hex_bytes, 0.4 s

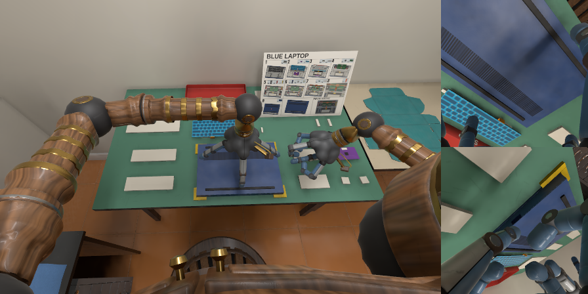R 299 742 393, -58 82 -2, -82 -58 -2, 15, tips 0 0 179, 34 0 132, 0 35 132, -34 0 132. L 73 707 388, 0 100 0, 3 0 -100, 195, tips 0 110 179, 146 0 158, 0 -110 179, -146 0 158. Base. Head -10 58. Camera 817, 0 85 53, 100 0 0

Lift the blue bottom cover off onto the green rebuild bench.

7E37FB941800800800EC08008008008008008008008008008008008007FE7F796080080080004A8007BF801800800800800840800800800800800800800800800
